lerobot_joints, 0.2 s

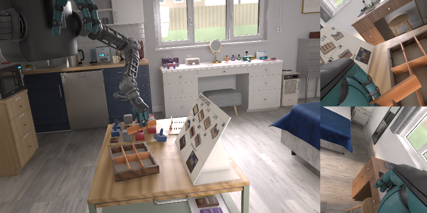R joints 77 67 -49 89 -108 83 -163, 598 -448 607, 0 0 -100, 100 0 0, 96, tips 15 -12 123, 21 106 124, 4 106 125, -13 107 122. L joints 39 59 -92 115 -1 -39 67, 388 170 134, 7 0 -100, -87 49 -6, 1, tips 15 -38 124, 24 -53 125, 6 -54 125, -10 -42 56. Torso joints 568. Base. Camera 1032 -936 590, -42 87 -28, 91 41 -7
{"right_j1.pos": 76.7, "right_j2.pos": 66.6, "right_j3.pos": -49.0, "right_j4.pos": 89.4, "right_j5.pos": -107.7, "right_j6.pos": 83.3, "right_j7.pos": -163.1, "right_grip.pos": 100, "right_thumb_x.pos": 15.0, "right_thumb_y.pos": -12.0, "right_thumb_z.pos": 123.1, "right_index_x.pos": 21.1, "right_index_y.pos": 105.6, "right_index_z.pos": 124.2, "right_middle_x.pos": 4.0, "right_middle_y.pos": 106.3, "right_middle_z.pos": 125.3, "right_ring_x.pos": -12.5, "right_ring_y.pos": 106.7, "right_ring_z.pos": 121.6, "left_j1.pos": 38.7, "left_j2.pos": 59.0, "left_j3.pos": -91.6, "left_j4.pos": 115.5, "left_j5.pos": -0.6, "left_j6.pos": -39.4, "left_j7.pos": 67.3, "left_grip.pos": 1, "left_thumb_x.pos": 14.9, "left_thumb_y.pos": -37.9, "left_thumb_z.pos": 123.8, "left_index_x.pos": 23.6, "left_index_y.pos": -53.3, "left_index_z.pos": 125.4, "left_middle_x.pos": 5.7, "left_middle_y.pos": -53.8, "left_middle_z.pos": 124.8, "left_ring_x.pos": -10.0, "left_ring_y.pos": -42.5, "left_ring_z.pos": 55.9, "t1.pos": 568.2, "forward.pos": 0.0, "left.pos": 0.0, "turn_left.pos": 0.0}

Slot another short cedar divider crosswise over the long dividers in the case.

{"right_j1.pos": 76.7, "right_j2.pos": 66.6, "right_j3.pos": -49.0, "right_j4.pos": 89.4, "right_j5.pos": -107.7, "right_j6.pos": 83.3, "right_j7.pos": -163.1, "right_grip.pos": 100, "right_thumb_x.pos": 14.9, "right_thumb_y.pos": -12.0, "right_thumb_z.pos": 123.1, "right_index_x.pos": 21.1, "right_index_y.pos": 105.6, "right_index_z.pos": 124.3, "right_middle_x.pos": 3.9, "right_middle_y.pos": 106.3, "right_middle_z.pos": 125.3, "right_ring_x.pos": -12.6, "right_ring_y.pos": 106.7, "right_ring_z.pos": 121.6, "left_j1.pos": 40.7, "left_j2.pos": 52.0, "left_j3.pos": -94.1, "left_j4.pos": 114.6, "left_j5.pos": 0.7, "left_j6.pos": -41.2, "left_j7.pos": 62.6, "left_grip.pos": 0, "left_thumb_x.pos": 16.0, "left_thumb_y.pos": -47.2, "left_thumb_z.pos": 121.1, "left_index_x.pos": 22.0, "left_index_y.pos": -48.3, "left_index_z.pos": 123.1, "left_middle_x.pos": 5.5, "left_middle_y.pos": -49.0, "left_middle_z.pos": 122.6, "left_ring_x.pos": -10.0, "left_ring_y.pos": -42.5, "left_ring_z.pos": 55.8, "t1.pos": 568.0, "forward.pos": -0.2, "left.pos": -0.1, "turn_left.pos": 0.0}
